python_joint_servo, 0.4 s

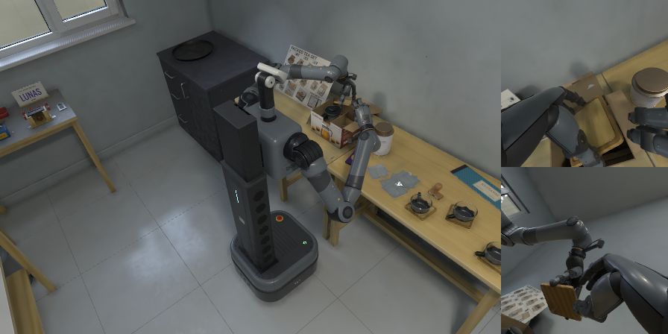R joints 2 35 0 131 117 -30 -59, 512 -76 1011, 50 82 -27, 14 23 96, 30, tips 17 24 124, 26 70 125, 6 70 124, -13 40 64. L joints 81 46 -56 109 76 -99 88, 549 11 992, -28 -13 -95, -94 -18 30, 66, tips 16 9 123, 29 -102 124, 6 -44 64, -14 -42 57. Torso joints 532. Base. Camera -652 -1008 2055, 36 63 -69, 80 -58 -11
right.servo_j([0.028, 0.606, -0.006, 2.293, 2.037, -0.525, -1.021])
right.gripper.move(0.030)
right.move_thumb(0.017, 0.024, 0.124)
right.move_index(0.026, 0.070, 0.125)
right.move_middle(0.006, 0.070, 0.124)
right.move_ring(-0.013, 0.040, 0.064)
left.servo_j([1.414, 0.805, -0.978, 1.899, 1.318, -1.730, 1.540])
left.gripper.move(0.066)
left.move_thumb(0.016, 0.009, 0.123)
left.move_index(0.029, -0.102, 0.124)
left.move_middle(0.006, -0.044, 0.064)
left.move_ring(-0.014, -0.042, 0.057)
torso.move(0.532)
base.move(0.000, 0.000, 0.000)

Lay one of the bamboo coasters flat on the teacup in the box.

right.servo_j([0.172, 1.099, -0.056, 2.322, 1.860, -0.450, -0.511])
right.move_middle(0.006, 0.070, 0.125)
right.move_ring(-0.013, 0.040, 0.066)
left.servo_j([1.414, 0.807, -1.000, 1.918, 1.285, -1.730, 1.541])
left.gripper.move(0.051)
left.move_thumb(0.017, -0.005, 0.126)
left.move_index(0.027, -0.084, 0.127)
left.move_middle(0.006, -0.045, 0.063)
left.move_ring(-0.013, -0.042, 0.057)
